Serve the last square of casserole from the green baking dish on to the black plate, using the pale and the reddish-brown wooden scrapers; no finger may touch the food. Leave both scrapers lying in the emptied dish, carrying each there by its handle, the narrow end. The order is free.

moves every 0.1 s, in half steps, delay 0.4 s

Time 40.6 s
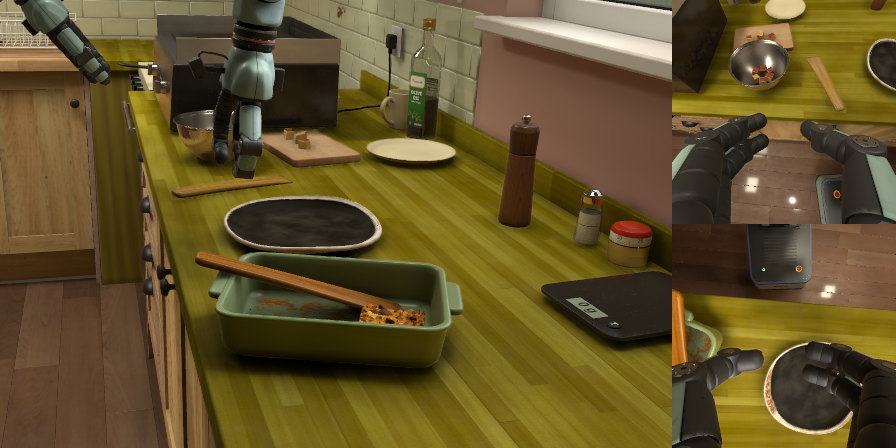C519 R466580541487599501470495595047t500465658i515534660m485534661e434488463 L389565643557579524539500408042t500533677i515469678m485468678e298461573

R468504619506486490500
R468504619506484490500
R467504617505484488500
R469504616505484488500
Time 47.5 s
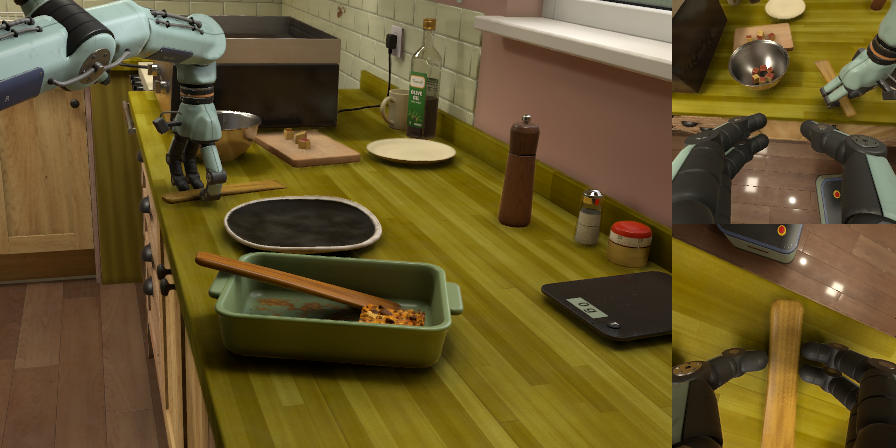C519 R441615613500600500442500581039t500469658i515531660m485531660e412537530 L389565643557579524539500408042t500533677i515469678m485468678e298461573

Rt500506500i500495500m500495500
Rm500495500
Ri500496500m500495500
Rt500497500i500496501m500499500
Rt500500499i500498500m500498499
Rt500507496i500495497m500493497
Rt500514493i500491495m500489495
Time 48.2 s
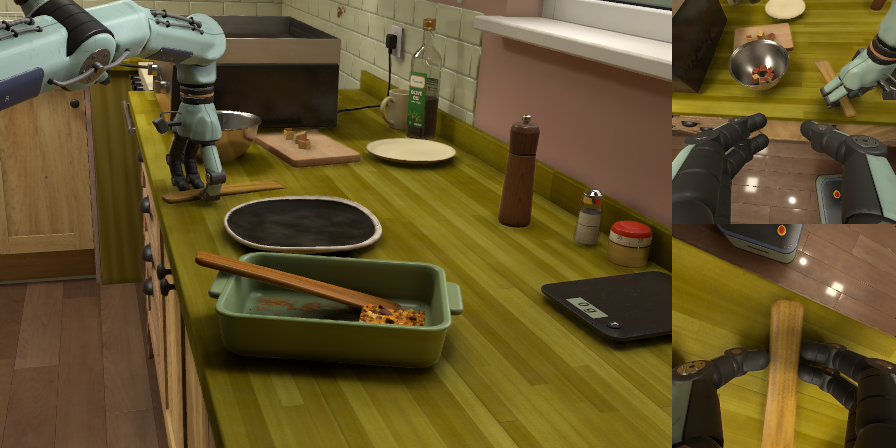C519 R441615613500600500442500581033t500472659i515527660m485527660e412537530 L389565643557579524539500408042t500533677i515469678m485468678e298461573

Rt500514494i500491496
Rt500515493i500490496m500488495
Ri500489496
Rt500515493m500487495
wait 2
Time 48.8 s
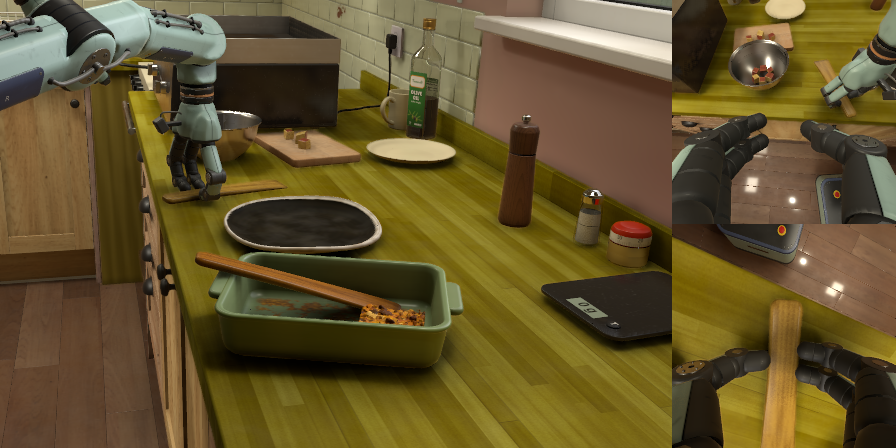C519 R441615613500600500442500581029t500473658i515524659m485525659e412537530 L389565643557579524539500408042t500533677i515469678m485468678e298461573

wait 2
R498502497e512494489
R496502489
R494502481
R489502476
R490502478
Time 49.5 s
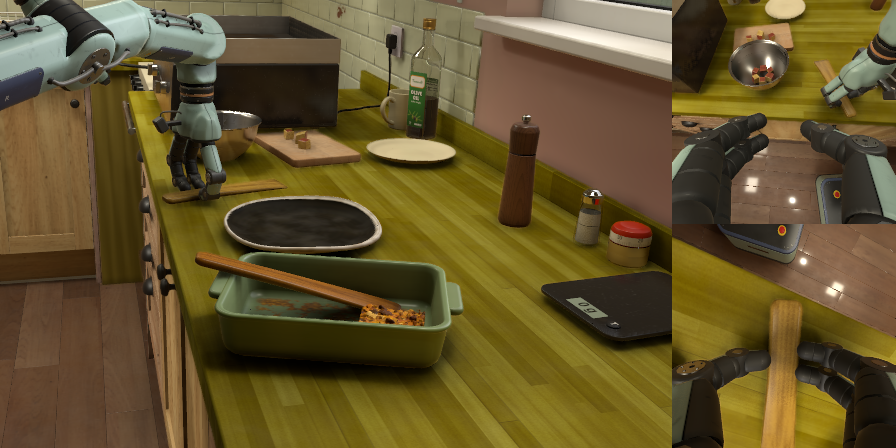C519 R441614613500600500442500581029t500473659i515524659m485525660e412537530 L389565643557579524539500408042t500533677i515469678m485468678e298461573

R494502485t500511495i500491497m500490497
R498502492t500504498i500497499m500496499
Rt500499500i500501500m500501500
hold
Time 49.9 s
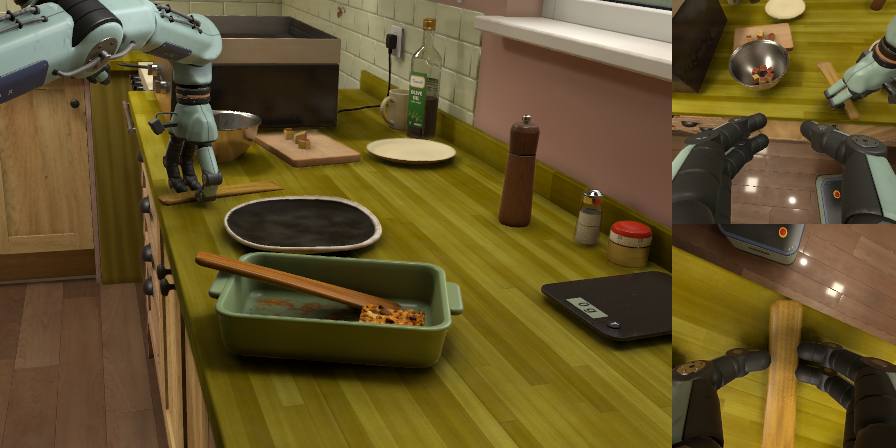C519 R440615610500600500442500581029t500473659i515524659m485525660e416530525 L389565643557579524539500408042t500533677i515469678m485468678e298461573

Rt500499500i500501500m500501500
Rt500499500i500501500m500501500
Rt500496500i500503500m500503500
Rt500493500i500507500m500507500
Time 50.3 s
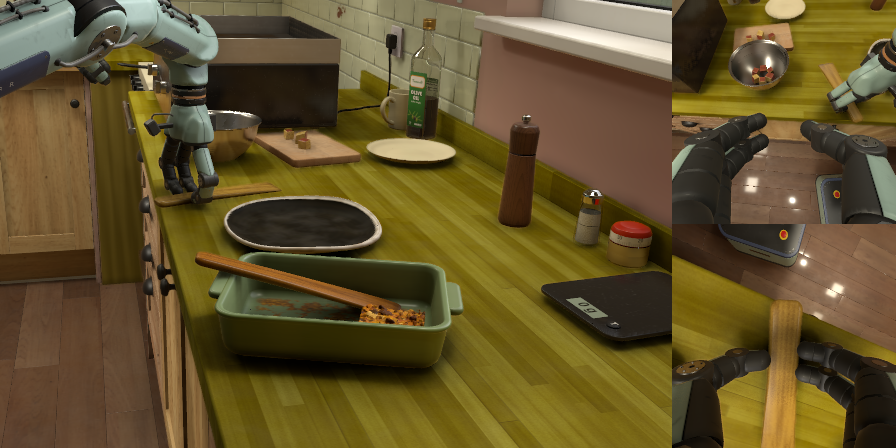C519 R439615608500600500442500581030t500472658i515525659m485526660e418527523 L389565643557579524539500408042t500533677i515469678m485468678e298461573

Rt500493500i500507500
Rt500497500i500504500m500503500
R500498500m500501500
Rt500501500
hold
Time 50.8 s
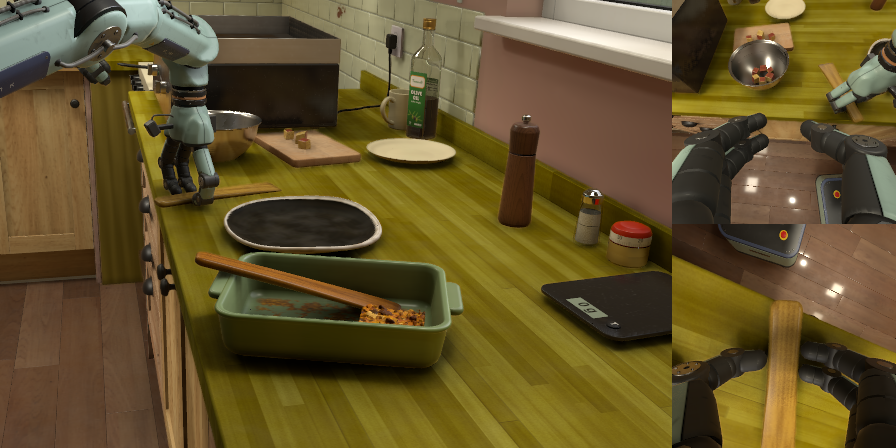C519 R439615607500600500442500581041t500467658i515530660m485531660e418528523 L389565643557579524539500408042t500533677i515469678m485468678e298461573

R505500504
R512500509
R513500511
R512500509
R507498505
R504500502
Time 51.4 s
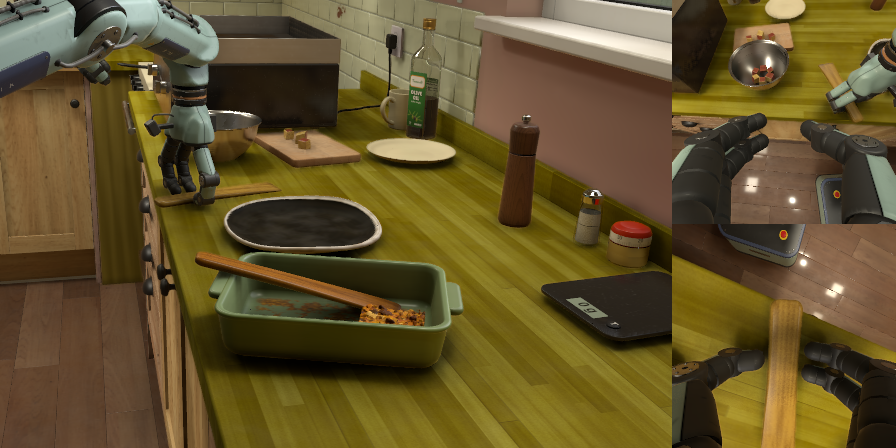C519 R439615608500600500442500581045t500466658i515533660m485533660e418528523 L389565643557579524539500408042t500533677i515469678m485468678e298461573

hold
Rt500503500i500499500m500498500
Rt500506500i500495500m500495500
hold
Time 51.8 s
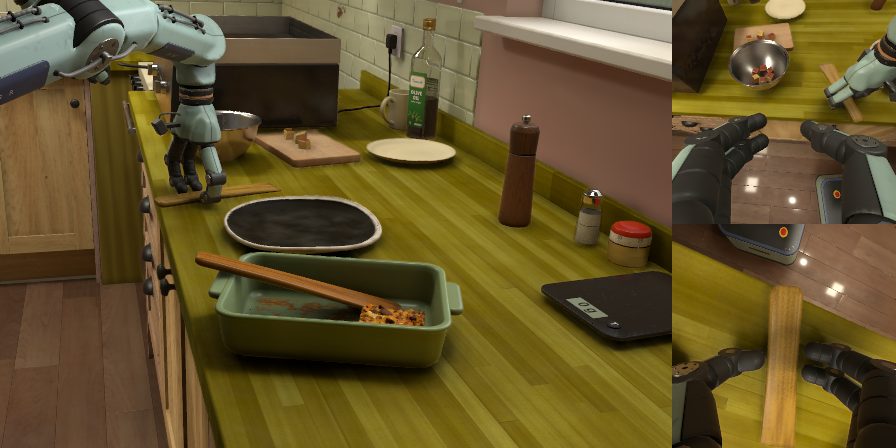C519 R442615610500600500442500581044t500466658i515533660m485533660e416532526 L389565643557579524539500408042t500533677i515469678m485468678e298461573

Rt500504500i500496500m500495500
Rt500503500i500496500m500495500
Rt500499500i500496500m500499500
Rt500497500i500496501m500501500
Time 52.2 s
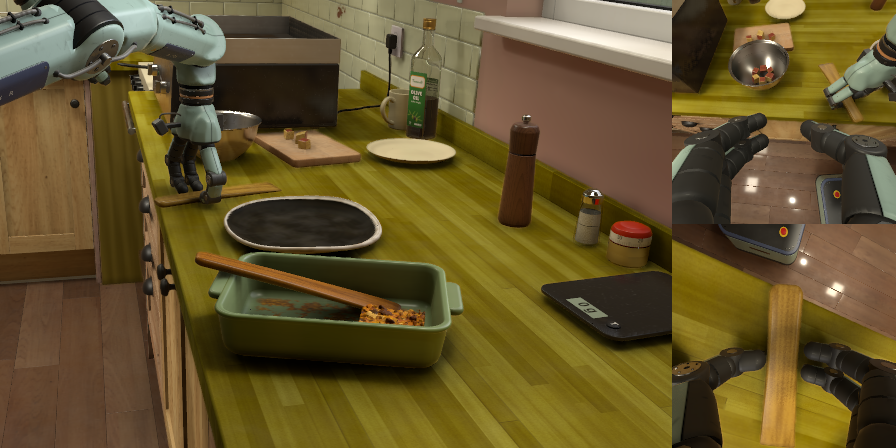C519 R442615610500600500442500581040t500469658i515531660m485531660e416532526 L389565643557579524539500408042t500533677i515469678m485468678e298461573

Rt500501499i500499500m500498499
Rt500508497i500496498m500493497
Rt500514494i500492495m500488495
Rt500514493i500490495m500488495
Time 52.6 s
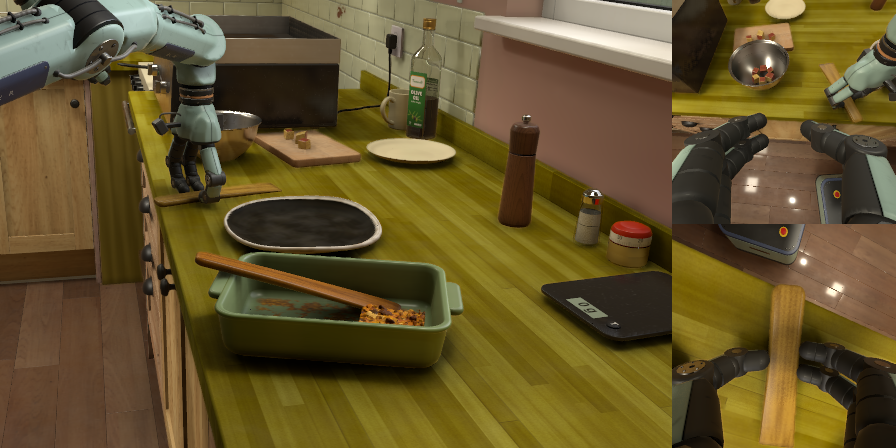C519 R442615610500600500442500581032t500471659i515526660m485527660e416532526 L389565643557579524539500408042t500533677i515469678m485468678e298461573

Rt500515493i500489496m500487495
hold
hold
hold
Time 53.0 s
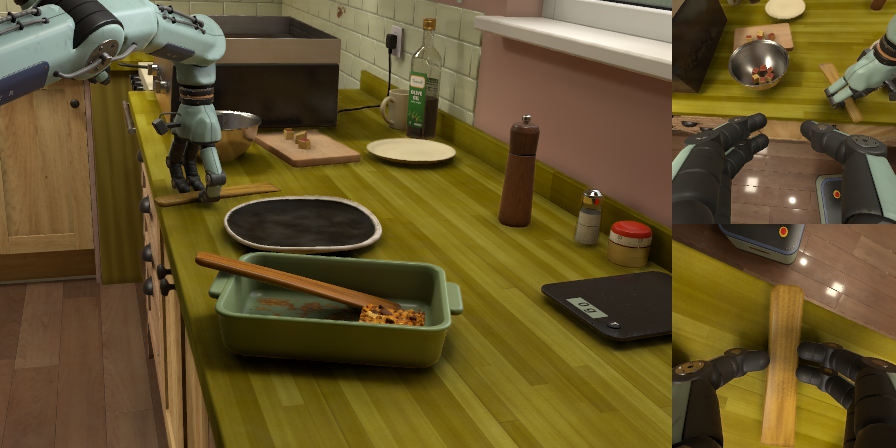C519 R442615610500600500442500581030t500472658i515524659m485525659e416532526 L389565643557579524539500408042t500533677i515469678m485468678e298461573

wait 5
R500494500
R500484500
R500466500
R498450497
R495432491
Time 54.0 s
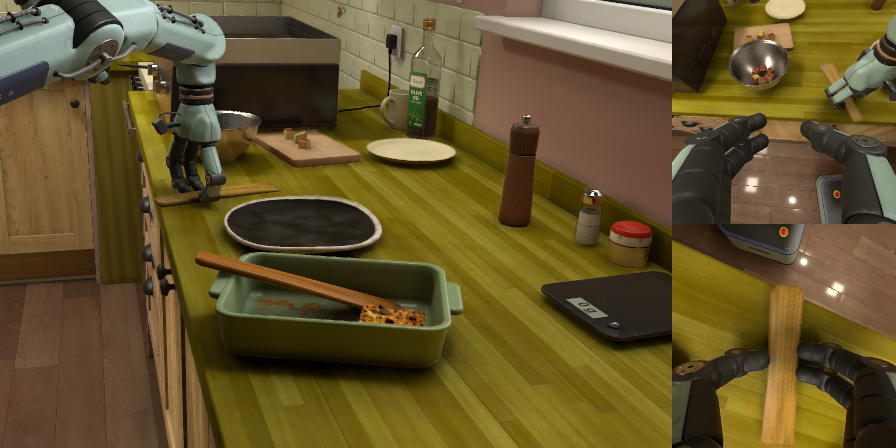C519 R442614610500600500442500581030t500472659i515524659m485525660e416532526 L389565643557579524539500408042t500533677i515469678m485468678e298461573

R494418485
R494412478
R496414468
R508428449500504500500
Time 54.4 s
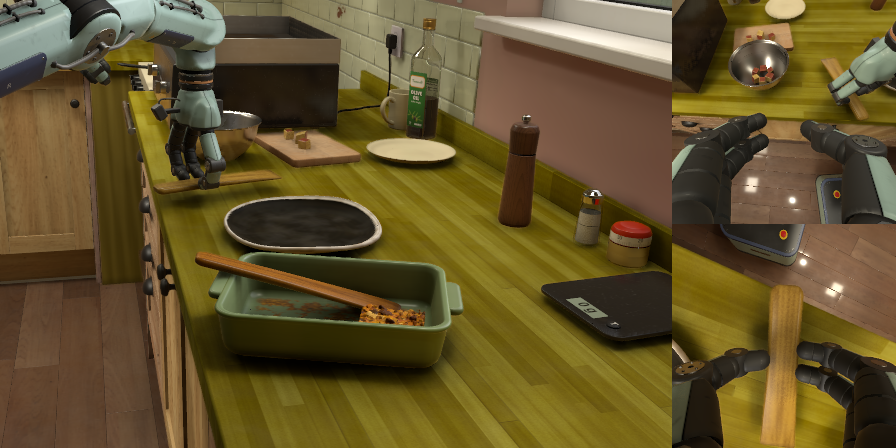C519 R441607609500600500442500581030t500472659i515524659m485525660e415529525 L389565643557579524539500408042t500533677i515469678m485468678e298461573

R522448433500510500500
R536470413498512501500
R544486399498514501500e547442409
R549494392499516503500
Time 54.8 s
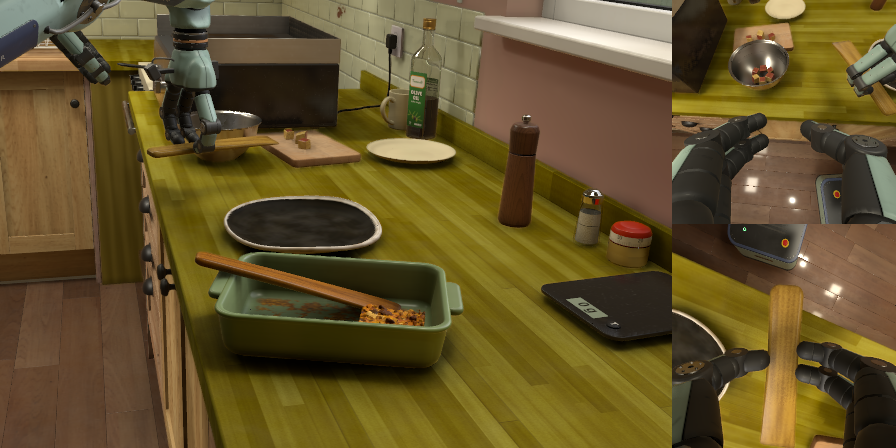C519 R440588604500600500442500582030t500472659i515524659m485525660e415516520 L389565643557579524539500408042t500533677i515469678m485468678e298461573

R548496390499516503500
R546496391498516504500
R542494391498516505500
R536494388498518508500
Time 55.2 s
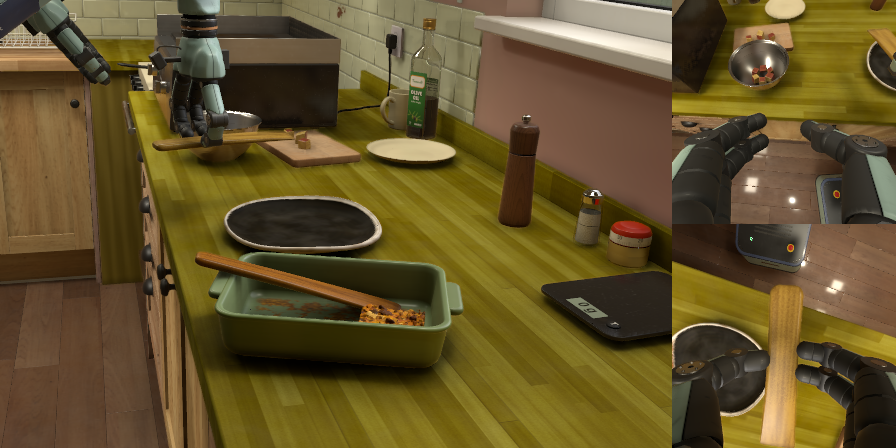C519 R448583585500600500450500587030t500472659i515524659m485525660e423501503 L389565643557579524539500408042t500533677i515469678m485468678e298461573

R532494386499518510500
R527492386498518513500
R524492383497518515500
R522492384497516515500
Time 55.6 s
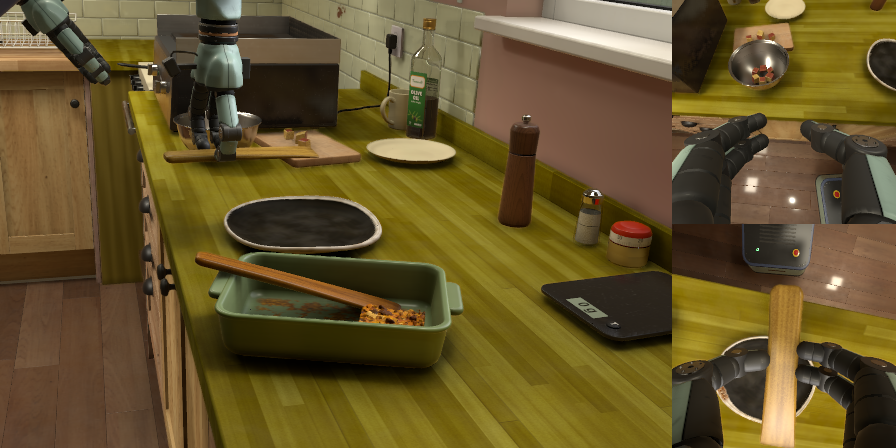C519 R458582561497600500461499592030t500472659i515524659m485525660e430491482 L389565643557579524539500408042t500533677i515469678m485468678e298461573

R522490384497516515500
R522488384495518516500
R524490383495518516500
R524488383495516516500
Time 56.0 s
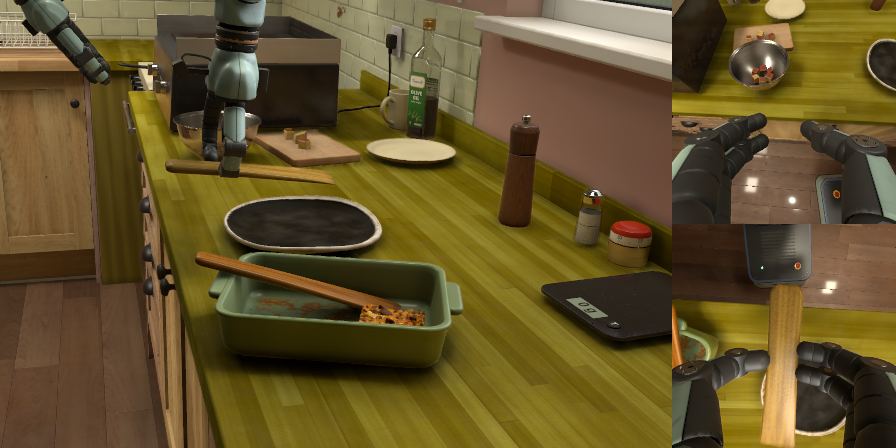C519 R463580536488599501474496597030t500472659i515524659m485525660e432485463 L389565643557579524539500408042t500533677i515469678m485468678e298461573

R524488383495516516500e498498439
R525486385494516515500e499500445
R524486388493516516500
R523486395492516514500
